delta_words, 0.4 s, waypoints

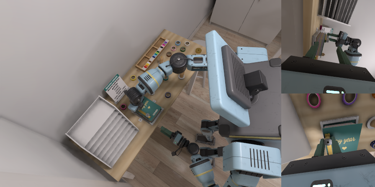R -117 1143 458, 0 100 0, 52 0 85, 23. L 40 1154 315, -81 -1 58, 0 -100 -2, 60. Base. Camera 1224, -8 89 45, 100 9 0

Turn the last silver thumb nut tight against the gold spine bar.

R left 1 away 1 cw 52 close 9 L right 0 B500500500
